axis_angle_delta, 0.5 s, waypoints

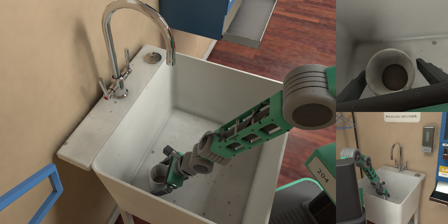R 529 -328 53, 46 -32 -83, -57 -82 0, 110. Camera 636 95 990, -21 -59 -78, -94 35 -1

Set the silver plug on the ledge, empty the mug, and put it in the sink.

position: -2.5 2.5 19.8; rotation: 0.54 0.84 0.09 5.8
